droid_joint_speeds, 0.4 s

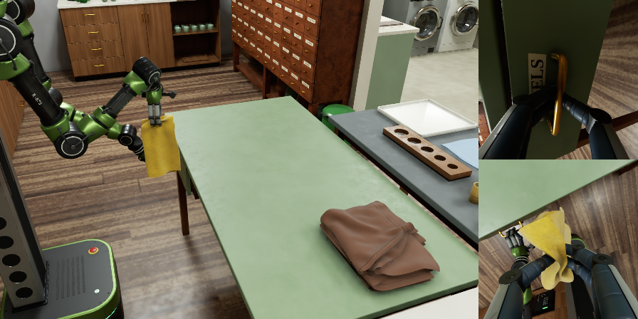R joints -11 12 116 34 -103 137, 508 -78 1002, 0 0 -100, -35 -94 0, 5, tips 0 -11 143, 12 10 145, -12 12 146. L joints -14 -1 68 -10 -39 19, 584 142 704, 93 -1 -37, -37 0 -93, 0, tips 0 5 144, 12 0 145, -12 -1 144. Torso joints 658. Base. Camera 320 -1504 1687, 29 80 -52, 94 -34 0

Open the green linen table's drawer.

[0.00, 0.00, 0.00, 0.00, 0.00, 0.00, 1.00, 0.000, 0.000, 0.000, 0.000, 0.000, 0.000, 0.000, 0.000, 0.000, -0.04, -0.17, 0.18, -0.03, -0.02, 0.06, 1.00, 0.000, 0.000, 0.000, 0.000, 0.000, 0.000, 0.000, 0.000, 0.000, 0.000, 0.000, 0.000, 0.000]
